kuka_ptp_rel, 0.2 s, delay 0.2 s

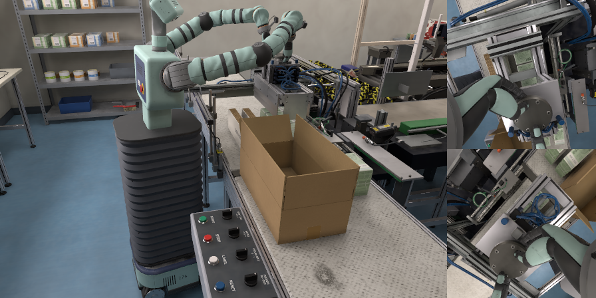R joints 99 43 -60 59 -108 109 -69, 607 -72 459, 22 86 -47, -11 -45 -88, 8, tips 13 38 101, 17 58 107, 4 58 107. L joints 117 37 -92 58 -77 85 -48, 608 -10 459, 36 -81 -47, 19 -43 88, 7, tips 13 -37 101, 17 -57 107, 0 -56 108. Torso joints 317. Base. Camera -284 -1454 780, 34 82 -46, 92 -39 0

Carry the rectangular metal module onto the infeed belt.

R: PTP_REL {A1 2.35, A2 2.26, A3 0.06, A4 1.53, A5 1.12, A6 3.05, A7 -0.99}
R: GRIP(0.0)
L: PTP_REL {A1 3.16, A2 1.19, A3 0.55, A4 2.21, A5 0.05, A6 1.87, A7 2.74}
L: GRIP(0.3)
